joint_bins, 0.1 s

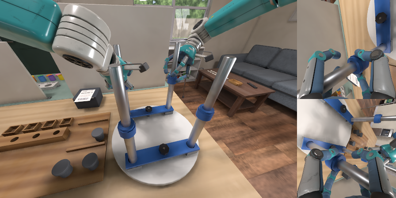R joints 84 33 -112 41 -10 83 105, 524 -154 1011, -39 65 -65, 36 76 54, 42, tips 0 -32 122, 24 0 120, 0 24 120, -33 0 123. L joints 82 30 -95 105 26 -71 148, 522 34 1009, 74 -15 -65, -58 -62 -52, 44, tips 0 32 122, 25 0 120, 0 -25 120, -34 0 123. Torso joints 559. Base. Head -8 36. Camera 164 -12 1169, 80 -11 -59, -14 -99 0

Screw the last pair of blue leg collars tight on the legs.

130 141 128 152 131 103 140 28 128 130 128 127 128 128 128 127 128 130 128 128 128 134 127 130 126 142 120 35 128 124 126 124 128 127 128 132 127 131 128 127 128 128 128 128 128 128
